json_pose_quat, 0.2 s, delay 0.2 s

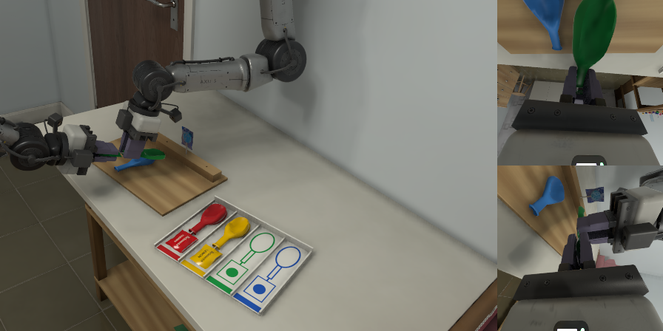R 54 -146 899, 9 94 -34, 3 34 94, 6. L 61 -99 890, -3 -33 -94, 99 -10 0, 15. Base. Camera 861 -503 1470, -59 58 -56, 64 76 11
{"right": {"position": [0.054, -0.146, 0.899], "rotation": [0.027, 0.036, 0.817, 0.575], "gripper": 0.006}, "left": {"position": [0.061, -0.099, 0.890], "rotation": [0.114, 0.731, 0.661, -0.126], "gripper": 0.015}, "base": [0.000, 0.000, 0.000]}

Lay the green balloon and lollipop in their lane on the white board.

{"right": {"position": [0.054, -0.139, 0.896], "rotation": [0.026, 0.036, 0.818, 0.574], "gripper": 0.000}, "left": {"gripper": 0.000}}
